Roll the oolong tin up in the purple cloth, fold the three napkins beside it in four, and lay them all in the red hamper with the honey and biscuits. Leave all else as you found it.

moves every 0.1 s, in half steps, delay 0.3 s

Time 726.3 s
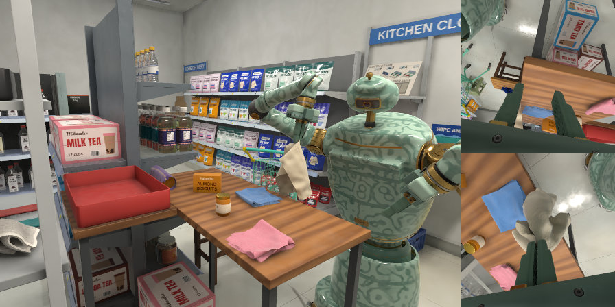C511 R563540500483598489592520532002e531512559 L606572420461576553419500441040e695557389

R537502453501480502500 L517502517509500505500
R538502450501480504500 L519504514509500505500
R538500450503482503500 L518504512507502506500
R535500454503484501500 L516502513507502506500
R523500471500490500500 L508500510
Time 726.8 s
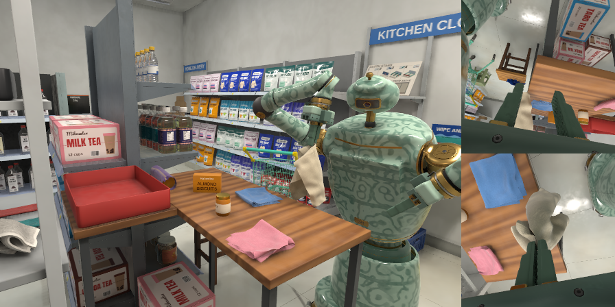C511 R572540488483598488586521547002e534510546 L610573424458570557419500441040e702554391

hold
hold
hold
hold
hold
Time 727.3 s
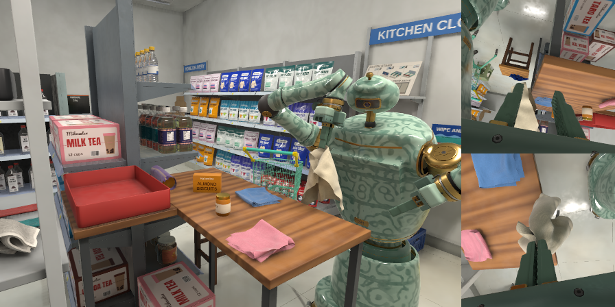C511 R578541480483598488581521555002e539508536 L612574426457567560418499442040e708549394

R501500502500498500500
hold
hold
hold
hold
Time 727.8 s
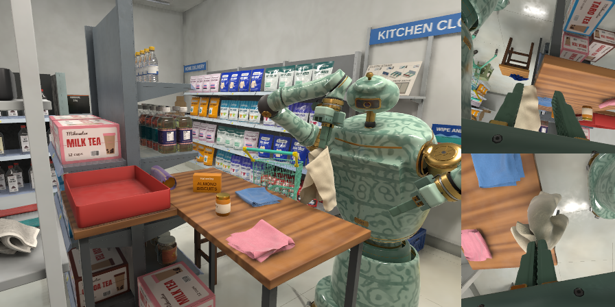C511 R578541480483598488581521556002e539508536 L612574426457567560418499442040e708550394

hold
hold
hold
hold
hold
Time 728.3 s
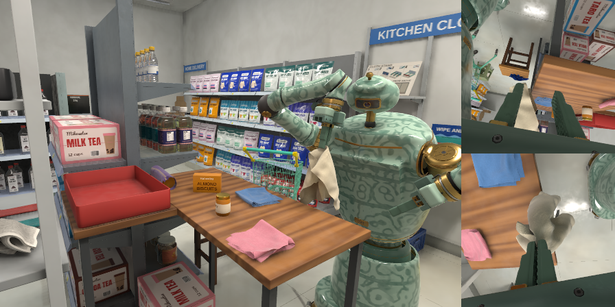C511 R578541480483598488581521556002e539508536 L612574426457567560418499442040e708550394

hold
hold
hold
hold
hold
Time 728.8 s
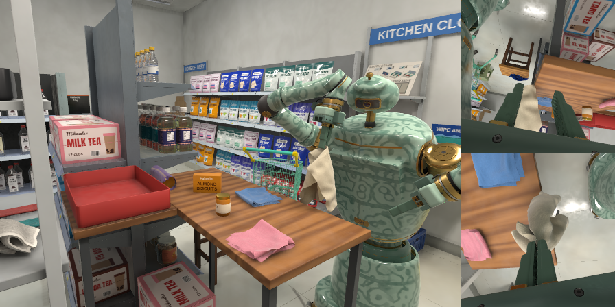C511 R578541480483598488581521556002e539508536 L612574426457567560418499442040e708550394

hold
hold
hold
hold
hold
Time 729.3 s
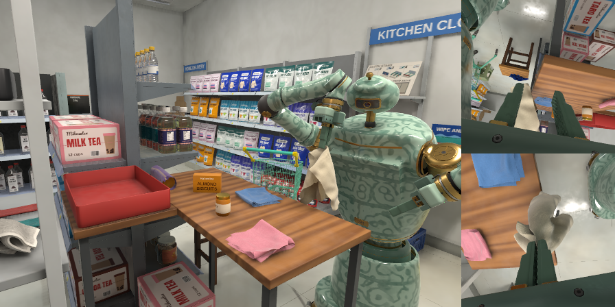C511 R578541480483598488581521556002e539508536 L612574426457567560418499442040e708550394

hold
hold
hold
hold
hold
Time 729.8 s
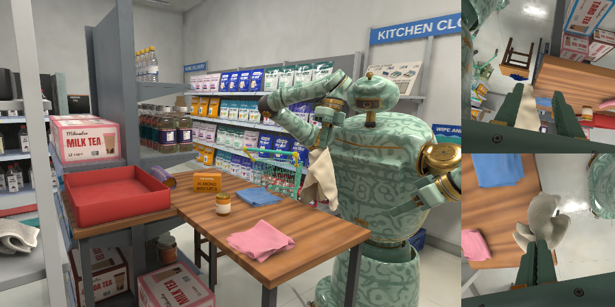C511 R578541480483598488581521556002e539508536 L612574426457567560418499442040e708550394

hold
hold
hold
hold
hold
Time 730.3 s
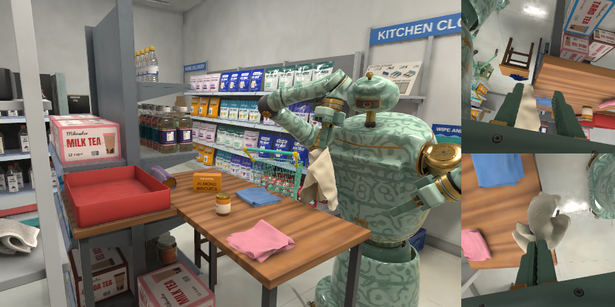C511 R578541480483598488581521556002e539508536 L612574426457567560418499442040e708550394

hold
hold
R504498499503486501500
R507498497504472505500
R510498498506466504500
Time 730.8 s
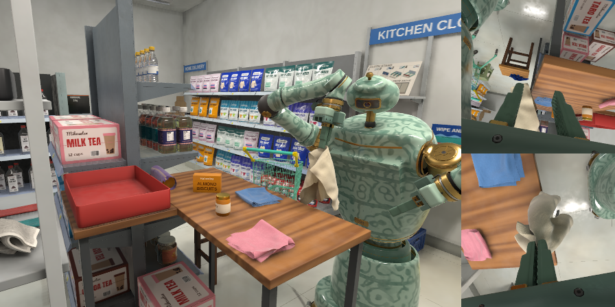C511 R578541480483598488581521556002e539508536 L612574426457567560418499442040e708550394

R510500498506466504500
R508500499506466504500
R508500499506466504500
R508498499506466504500
R508498499506466504500
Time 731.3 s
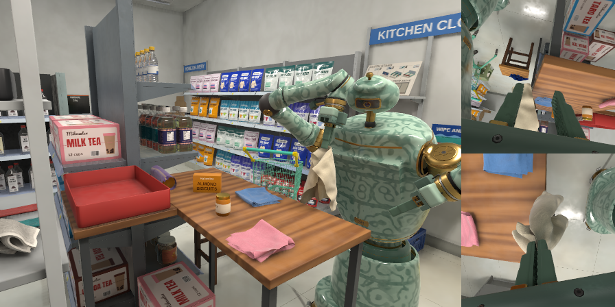C511 R580541479483598488563520575002e540507535 L612574426457567560418499442040e708550394

R508498499506466504500
R507500497506466504500
R507500497506466504500
R508500499506466504500
R508498499506468504500
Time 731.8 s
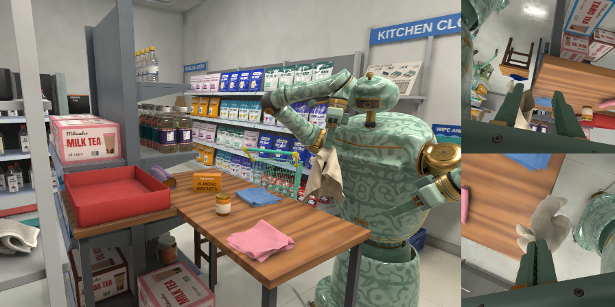C511 R582541479483598488532517593002e542505535 L612574426457567560418499442040e708550394

R506498500506468504500
R506498500506466504500
R506500500506466504500
R506500498506466504500
R506498498506466504500
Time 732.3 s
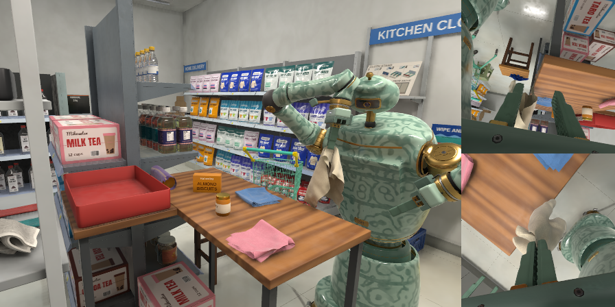C511 R584541478483598489500512599002e543503534 L612574426457567560418499442040e708550394

R506498498506466504500
R506500500506466504500
R506500500506466504500
R506498498504466505500
R506498498505466502500
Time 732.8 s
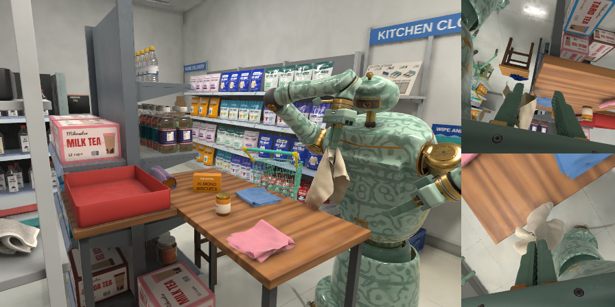C511 R585541477483598489472506596002e544502534 L612574426457567560418499442040e708550394

R506500498506466504500
R504500499506466504500
R504500499506468504500
R504500499506468504500
R504500499506468504500
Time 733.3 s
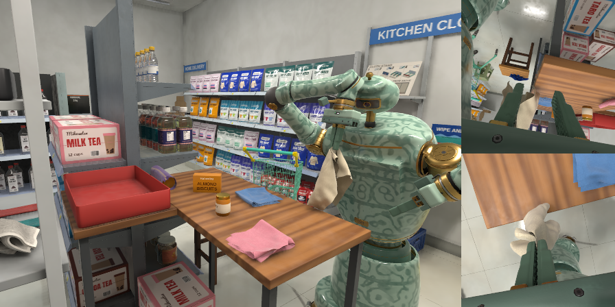C511 R586541476483598488443500582002e545500533 L612574426457567560418499442040e708550394

R504502499506466504500
R504502499505466502500
R504504499505466502500
R504504499506468504500
R506504498506468504500
